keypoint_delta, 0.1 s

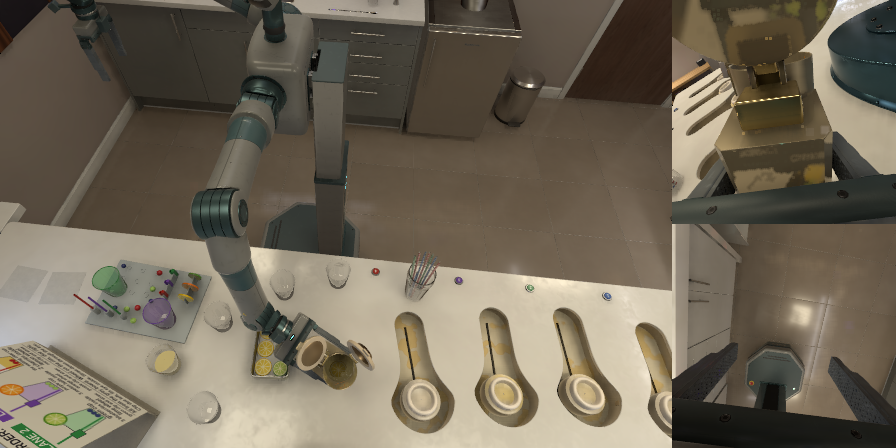R -738 805 1171, 0 100 0, 9 0 100, 128. L 18 1092 261, 82 40 -41, -54 28 -80, 86. Base. Camera 1202, 1 83 55, 100 -1 0

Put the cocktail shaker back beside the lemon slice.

R500500501500500499500500499 L533515493532470516497497518 B500500500
